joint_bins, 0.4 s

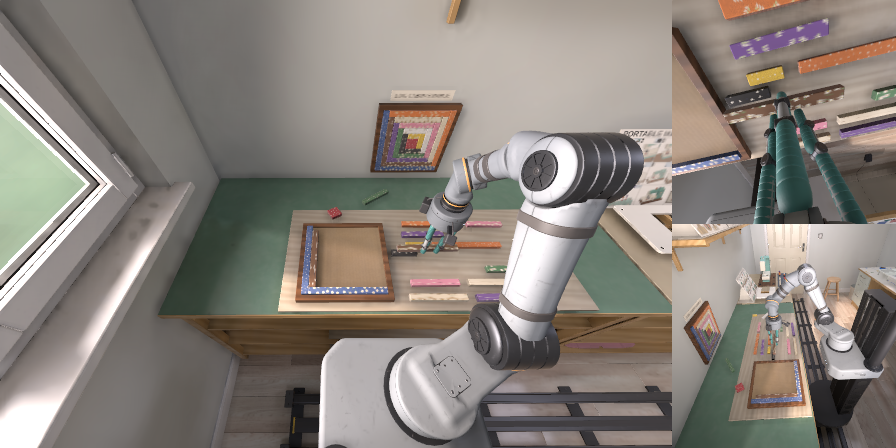R joints 62 -63 20 118 -13 48 -42, 449 -133 879, 1 0 -100, 50 -86 0, 32. Torso joints 690. Base. Head 0 50. Camera 17 169 1519, 64 0 -77, 0 -100 0

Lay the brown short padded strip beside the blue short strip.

110 79 110 158 131 113 199 49 128 128 128 128 128 128
